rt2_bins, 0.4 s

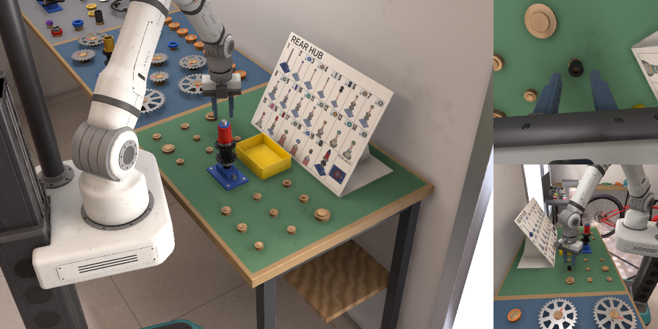R 401 407 58, 0 0 -100, 97 -22 0, 35. Camera 106 -1068 1023, 19 77 -61, 97 -26 -3

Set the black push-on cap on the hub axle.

0 128 129 121 128 128 128 174
